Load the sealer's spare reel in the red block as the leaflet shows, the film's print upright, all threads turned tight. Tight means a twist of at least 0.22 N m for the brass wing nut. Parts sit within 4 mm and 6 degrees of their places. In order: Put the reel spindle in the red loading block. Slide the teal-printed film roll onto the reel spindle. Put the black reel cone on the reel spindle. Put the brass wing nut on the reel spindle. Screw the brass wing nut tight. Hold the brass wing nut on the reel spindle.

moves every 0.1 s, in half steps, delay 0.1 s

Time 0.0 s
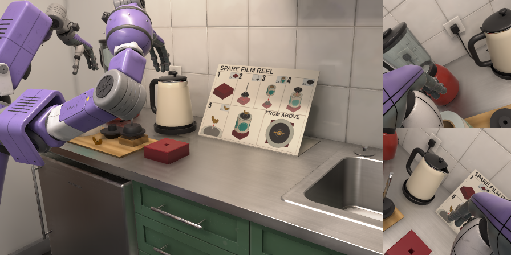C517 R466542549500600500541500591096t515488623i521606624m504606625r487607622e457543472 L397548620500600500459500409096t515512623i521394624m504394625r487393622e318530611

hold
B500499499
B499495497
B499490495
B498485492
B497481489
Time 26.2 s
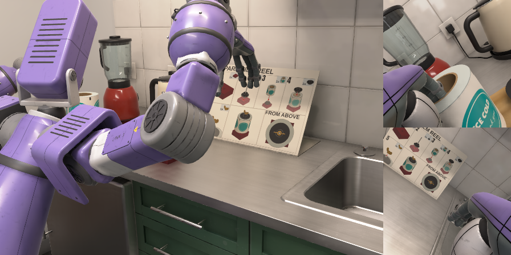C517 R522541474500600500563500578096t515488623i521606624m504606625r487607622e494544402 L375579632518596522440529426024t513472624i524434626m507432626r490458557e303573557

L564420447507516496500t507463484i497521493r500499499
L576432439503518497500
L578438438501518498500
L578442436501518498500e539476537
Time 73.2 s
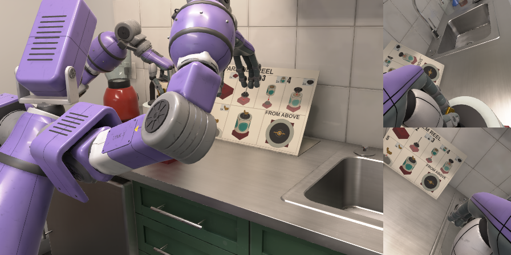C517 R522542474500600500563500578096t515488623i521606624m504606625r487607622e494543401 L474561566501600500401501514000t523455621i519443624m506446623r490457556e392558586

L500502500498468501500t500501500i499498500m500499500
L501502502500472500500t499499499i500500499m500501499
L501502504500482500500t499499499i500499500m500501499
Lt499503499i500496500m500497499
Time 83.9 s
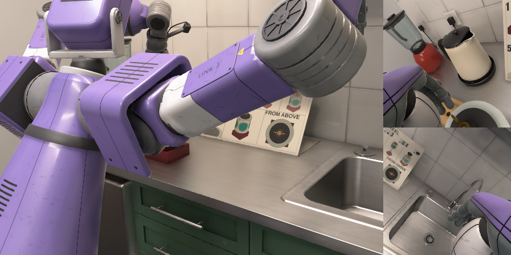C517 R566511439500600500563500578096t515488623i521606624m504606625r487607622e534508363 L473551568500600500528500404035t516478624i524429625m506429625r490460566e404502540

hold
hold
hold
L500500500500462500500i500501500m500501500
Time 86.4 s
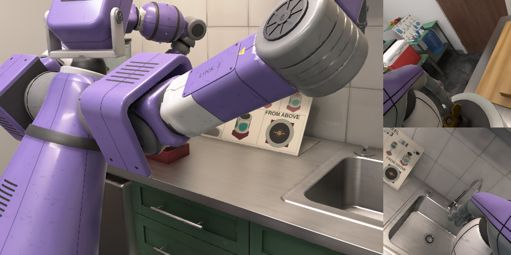C517 R567511438500600500563500578096t515488623i521606624m504606625r487607622e534508363 L473561568500600501597500525025t515473624i524434625m506433625r490460567e438504533

Lt500497500i500505500m500504500
Lt499497500i500505500m500504500
Lt499497500i500505500m500504500
Lt500496500i500506500m500504500
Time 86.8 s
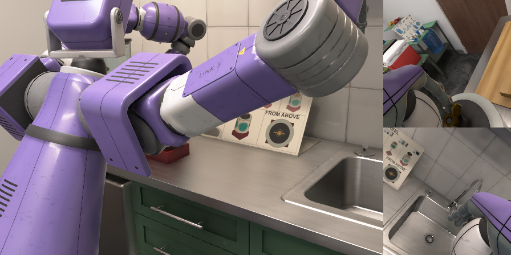C517 R567511438500600500563500578096t515488623i521606624m504606625r487607622e534508363 L473561568500600501597500525017t515470624i524439626m506438625r490460567e438504533

Lt500501500i500501499m500505500
Lt500496499i499503499m500501499r500500499
Lt501487496i498507497m500504498r500500497
Lt502479493i498511496m500507496
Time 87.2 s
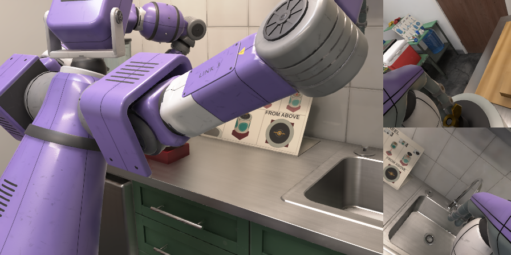C517 R567511438500600500563500578096t515488623i521606624m504606625r487607622e534508363 L473561568500600501597500525014t515470624i524442626m506441625r490460566e438504533

Lr500500497
Li498511496m500508496r500500497
Lt502481493
Lr500500497
Lr500500497
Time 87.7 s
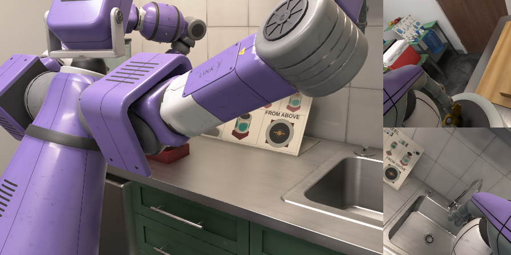C517 R567511438500600500563500578096t515488623i521606624m504606625r487607622e534508363 L473561568500600501597500525012t515468624i524442625m506441625r490460562e438504533

hold
L500500500500504500500t502481494r500499497
L500500500500526500500e485498506
L500500500500550500500
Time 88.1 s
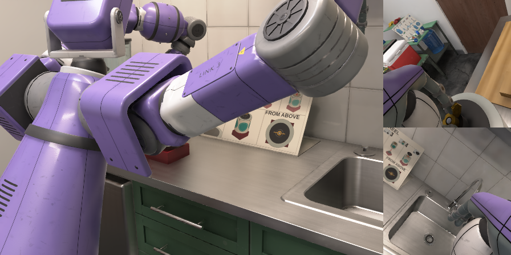C517 R567511438500600500563500578096t515488623i521606624m504606625r487607622e534508363 L473561568500600501597500524011t515468624i524442625m506441625r490459558e438504533

L500500500500564500500t500481494i498512496r500499499
L500500500500566500500t499480493i497513495
L500500500500566500500t497479492i497514495r500499499
L501500502500566500500t495478492i497515494r500499499e456486506
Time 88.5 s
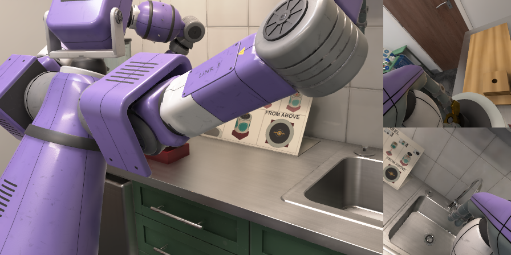C517 R566511438500600500563500578096t515488623i521606624m504606625r487607622e534508363 L473561568500600501599500484012t520468624i524440626m506443624r490458557e432500534

L501500502500568500500t492478492i498516494m500504498
L502500501500564500500t490478492i499515495e449496510
L502500501500550500500
L502502501499536498500t487479492m500502499e468510513
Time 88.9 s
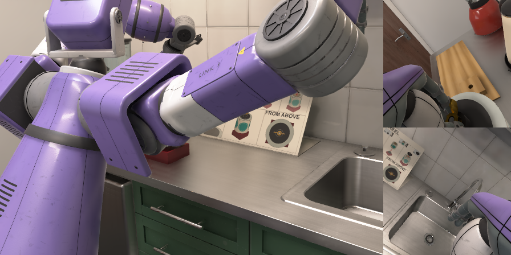C517 R566511438500600500563500578096t515488623i521606624m504606625r487607622e534508363 L473561568500600501582501442011t524468624i523439626m506445623r490457556e423498535

L502502501499528498500
L502502501500524500500t484479491e476510511
L501500502500494500500e504500499
Lt498477492i498518494m499506498
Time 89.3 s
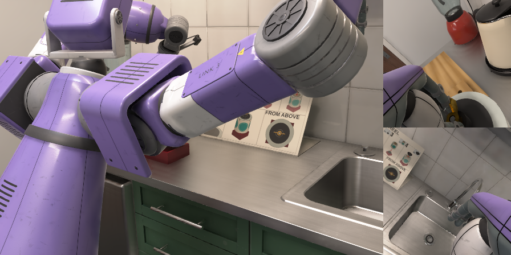C517 R566511438500600500563500578096t515488623i521606624m504606625r487607622e534508363 L473561568500600501568501427011t520468624i523438627m506445623r490457556e418499537

hold
hold
Lm501500500
L501500502500500500500i498519493
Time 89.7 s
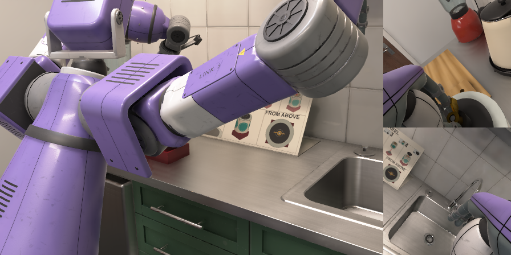C517 R567511438500600500563500578096t515488623i521606624m504606625r487607622e534509363 L473561568500600501573501431008t520467624i523438627m505450621r490457556e419499536

hold
hold
hold
L501502502500488500500t497482493i497515495
L503502503500474500500t499493498i499506498
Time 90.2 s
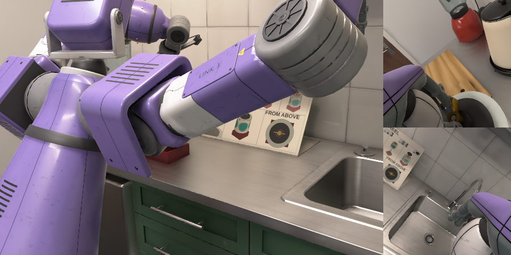C517 R566511438500600500563500578096t515488623i521606624m504606625r487607622e534509363 L473561567500600501573501431009t521467624i524438627m506450621r490457556e419499536

L503502503500468500500t500501500i500499500
L501502504499468498500
L499502502500478500500t501501500i500499500m500499500
Lt501501500i500498500m500498500
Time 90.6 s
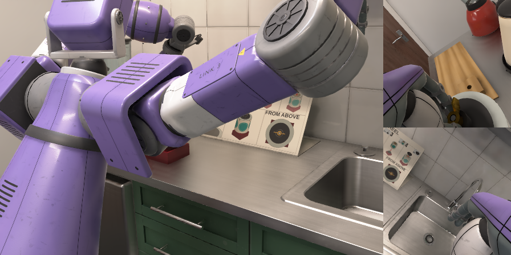C517 R567511438500600500563500578096t515488623i521606624m504606625r487607622e534509363 L473561568500600501585500447011t520469625i524437627m506449622r490457556e423500536

Lt501504500i500495500m500495500
Lt498510500i499491499m500484502r500502504
Lt496509500i499494499m500485503r500501505
Lt496504500m500488503r500500506
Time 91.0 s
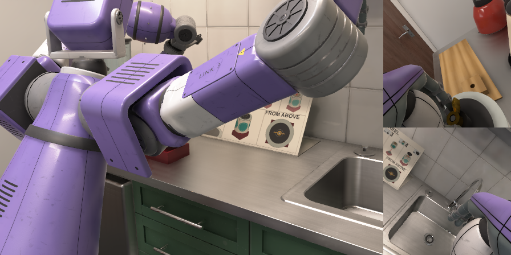C517 R567511438500600500563500578096t515488623i521606624m504606625r487607622e534509363 L473561568500600501587501450021t520473625i524432627m506443622r490457556e424500536

Lt497499500i500500499m500495502r500501506
L500496500t498498500
L500476500i500501500r500502504
L498452501t499500500m500498500
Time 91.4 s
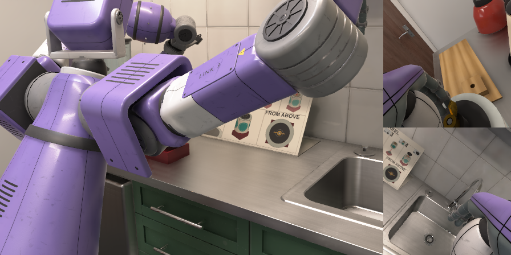C517 R567511438500600500563500578096t515488623i521606624m504606625r487607622e534509363 L473561568499600501587501450032t516477625i523429625m506431625r490459564e424500536

L491430498500508500500
L479424500500516500500t499502500i500498500m500497500
L465442500500526500500
L454472500500534500500t500502500
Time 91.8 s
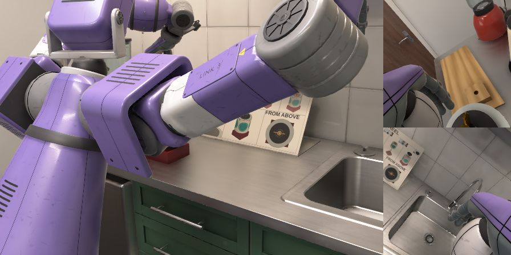C517 R567511438500600500563500578096t515488623i521606624m504606625r487607622e534509363 L471548568500600501584501446033t515477625i523430626m506429625r490460566e421496534

L450490499498538501500t500502500i500498500m500498500
L448492500498538501500e415512509
L450490499500538500500t500503500i500497500m500497500e413520510
L450490499500538500500t500502500i500499500m500499500e413528510
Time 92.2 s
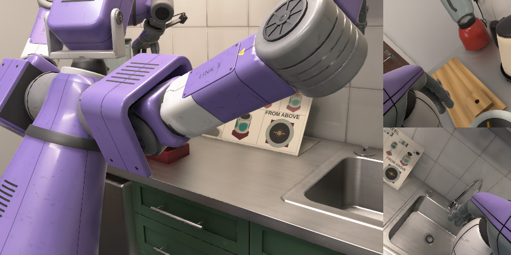C517 R567511438500600500563500578096t515488623i521606624m504606625r487607622e534509363 L462544568500600500568500426038t515479625i523427626m507427625r490460566e405495534

R500500500 L450492499500538500500t500503500i500497500m500497500e417536509
L448494500500538500500i500499500m500499500e417546509
L450492499500538500500t500503500i500497500m500497500e423550505
L450490499498538501500t500502500i500499500m500499500e426554502
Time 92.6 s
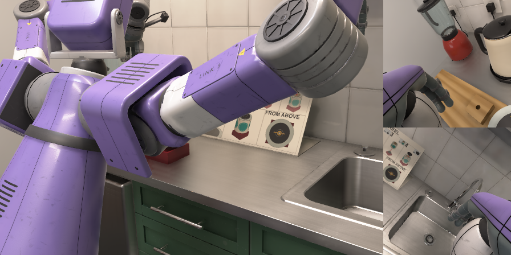C517 R567512438500600500563500578096t515488623i521606624m504606625r487607622e534509363 L451542568500600501545500411043t515482625i523424626m507424625r490460566e388502536

L452492499498538501500t500503500i500497500m500496500e432556501
L454492498500534500500t500502500m500498500e439554496
L463494500500528500500t500503500i500497500m500497500e453542495
L473498501500520500500e467532495
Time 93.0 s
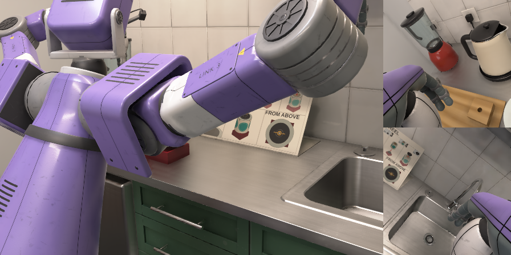C517 R567511438500600500563500578096t515488623i521606624m504606625r487607622e534509363 L441540567500600500520500402048t515485625i524422626m507421625r490460566e374513536

L487496499500510500500e485516498
L496502499e496506499
hold
hold
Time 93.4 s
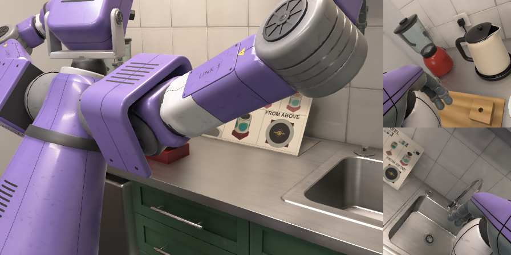C517 R567512438500600500563500578096t515488623i521606624m504606625r487607622e534509363 L438540567500600500511500401052t514487625i524420626m507420625r490460566e369517536

hold
hold
hold
hold
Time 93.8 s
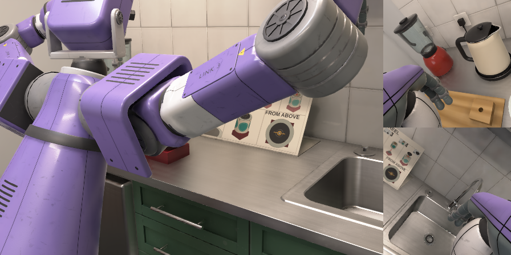C517 R567511438500600500563500578096t515488623i521606624m504606625r487607622e534509363 L438540568500600500511500401052t514487625i524420626m507420625r490460566e369517536

hold
hold
hold
hold
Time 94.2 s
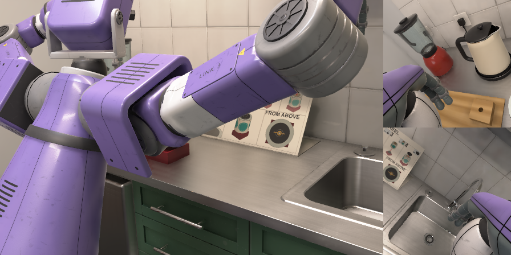C517 R567512438500600500563500578096t515488623i521606624m504606625r487607622e534509363 L438540568500600500511500401052t514487625i524420626m507420625r490460566e369517536

done
